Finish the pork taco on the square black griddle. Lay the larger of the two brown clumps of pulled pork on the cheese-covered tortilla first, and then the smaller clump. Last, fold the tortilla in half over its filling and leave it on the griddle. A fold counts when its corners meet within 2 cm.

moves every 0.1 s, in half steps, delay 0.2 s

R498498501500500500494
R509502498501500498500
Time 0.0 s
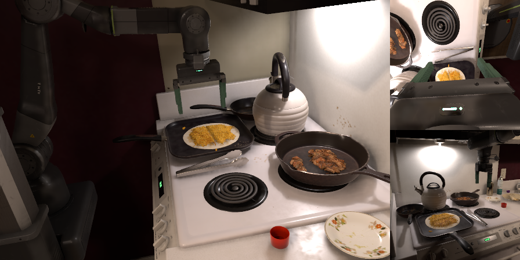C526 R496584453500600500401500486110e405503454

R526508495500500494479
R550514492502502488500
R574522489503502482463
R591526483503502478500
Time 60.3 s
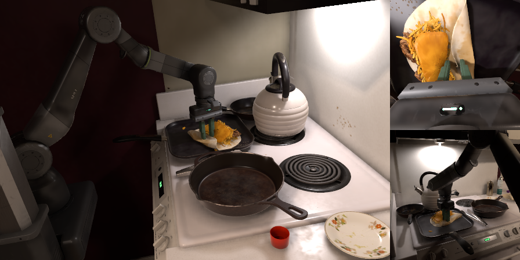C526 R497636510498600499411498454024e427523485

R495500496501500498484
R495500496
R492502498500500500495
R492500498
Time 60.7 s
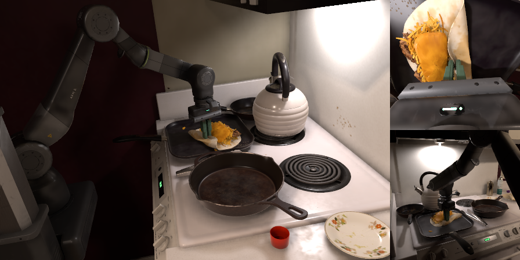C526 R497636510500600500411500454006e426522485

R492502498
R493502496
hold
R494502498
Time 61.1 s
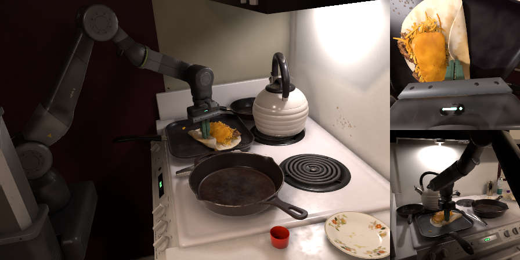C526 R496636509500600500411500454002e425522485

R494502498
R497502497
hold
R499502498
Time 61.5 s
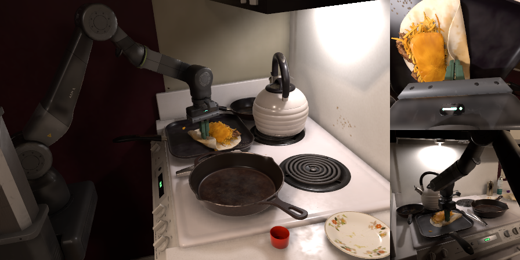C526 R495636509500600500411500454002e425521484

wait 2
R497486497
R498470499498500501500
R500456500
R503450503499500504500
R510444503498500506500
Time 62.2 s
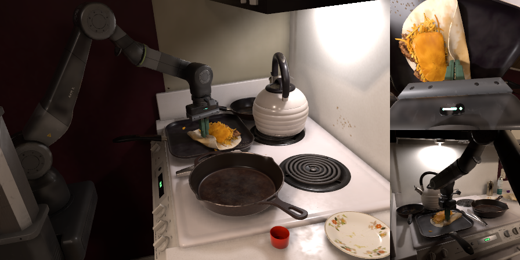C526 R495633509499600500411499454002e424520484

R515440505496500505500
R519440506496500505500
R522444509498500506500
R530454511498500506500
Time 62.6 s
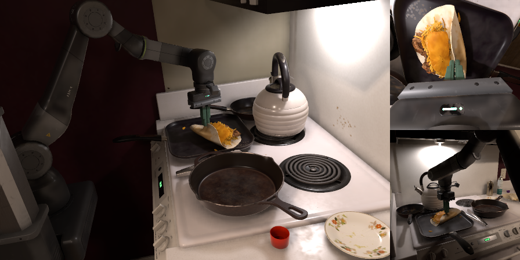C526 R498621510496600498411496454002e422519482

R536464513496500505500
R537484515
R537502517499500502500
R537518517499500502500
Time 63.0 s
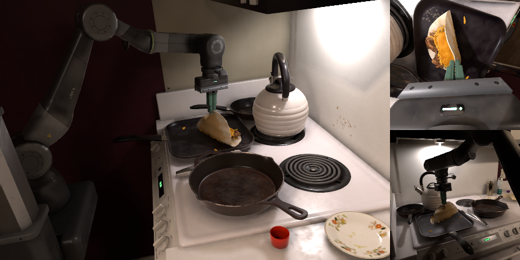C526 R504610512492600496412491454002e426522484

R535528517
R529534515
R526536512501500498500
R522536509501500496500
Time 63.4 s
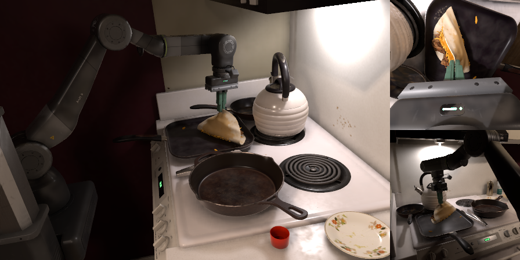C526 R514615516490599495412489454002e436533489

R519536508503500497500
R513532506503500497500
R506528502501500496500
R502514501
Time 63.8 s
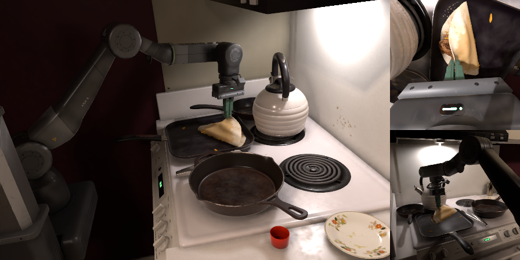C526 R518622519492600496412491454002e439537490

hold
R498498499
hold
hold
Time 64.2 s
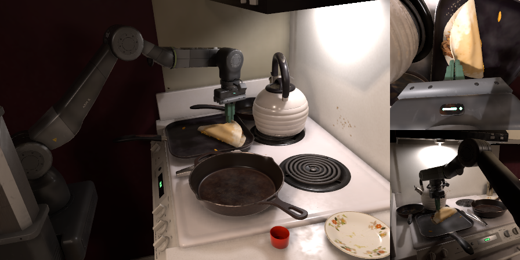C526 R519626519494600497412493454002e440538491

R500502500500496500500
R500508500500490500500
R499514502500486500500
R499516502500486500500
R500518500500486500500
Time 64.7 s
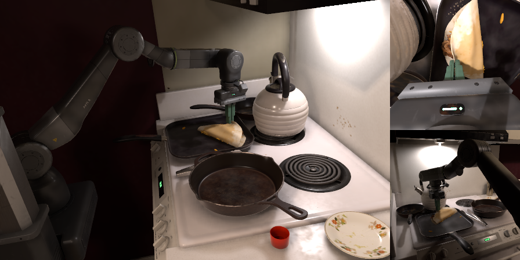C526 R520627519494600496414493450002e440539491

R498514499500490500500
R498508499500494500500
hold
hold
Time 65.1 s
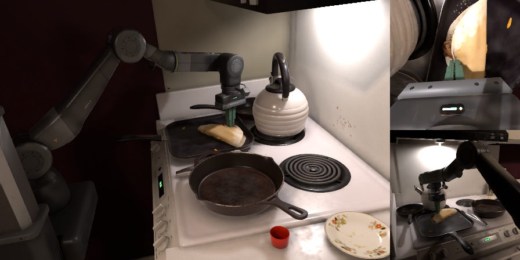C526 R520631520494600496419493442002e441541492

hold
R498498499503500497500
R500500500504500493500
R499502498504500493500
R500502500506500493510
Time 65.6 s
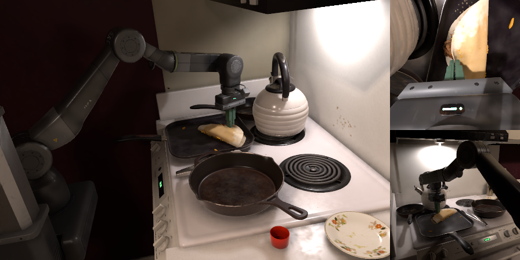C526 R520631520496600497419495442002e441540492

hold
R501498502
R503498503
R503498503501500498500
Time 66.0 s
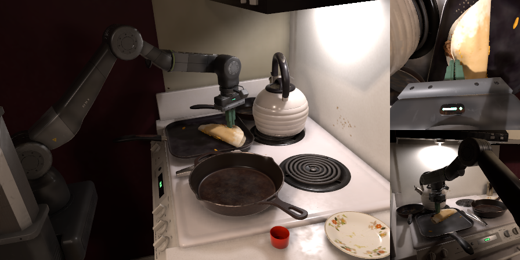C526 R521632520500600500418500442012e440538491

R503498503502500494500
R503496503505500491500
R505494506510500486500
R507492506513500483503
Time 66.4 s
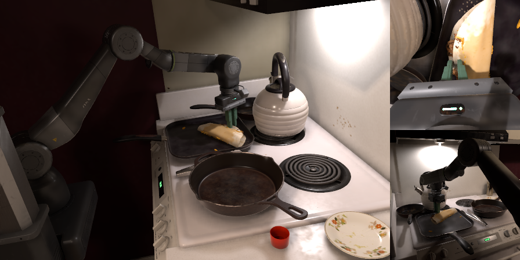C526 R522632521502600501419502442012e440538491

R503478503508502488500
R498460499503504497506
R493450496499506504500
R490446491496508507500
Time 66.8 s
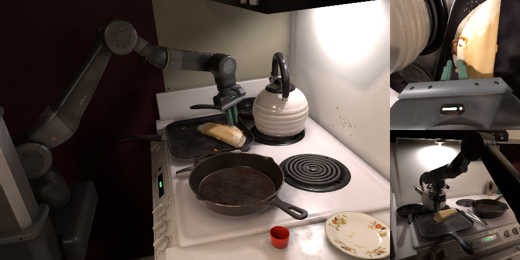C526 R523628522511599508419514443018e436533489

R490454493493506508500
R493466494496504507500
R495482496
R497494497500502500503
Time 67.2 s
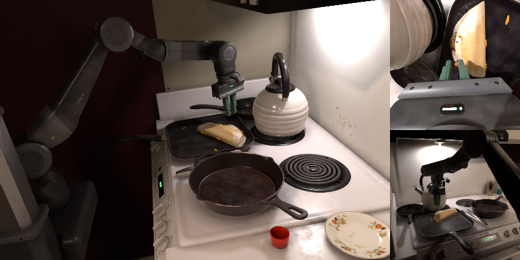C526 R521618521507600504416508447018e434531488

hold
hold
R498498499
hold
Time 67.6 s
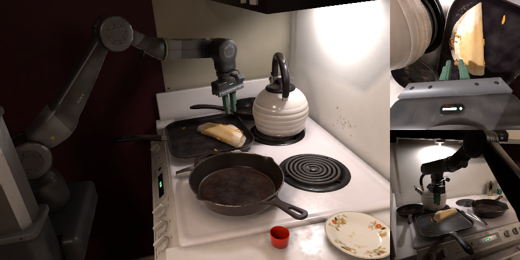C526 R521617520506600504415507448021e434530488

hold
R490498484501502498500
R481496467501504496503
R471492445502508494500
R461492428502512492500
R454490417503514490500
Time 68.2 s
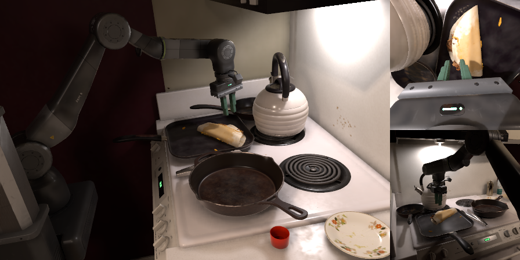C526 R519616516508600504414509450024e430525483

R451490414503514490505
R451492412503514490500
R454492411502514492503
R451490412502514492500
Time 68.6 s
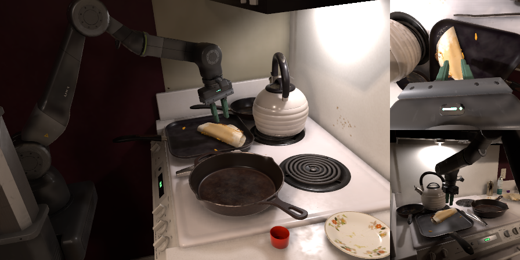C526 R510615500515599506410516458029e421515475

R451490412503514490503
R451490412503516490500
R451492412501516490500
R451492412501514490500
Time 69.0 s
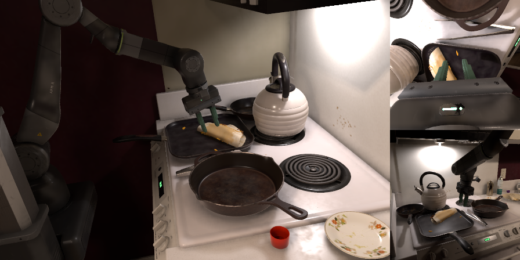C526 R500613480522597506408523469035e409506464

R451492412503514490505
R454492411502514492500
R456494411502514492500
R461500409502512492500
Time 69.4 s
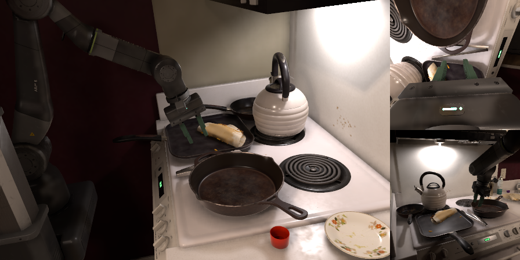C526 R488611458531595506407532482040e394500453

R466506406500510494500
R479514410
R489520417501502498503
R496520436
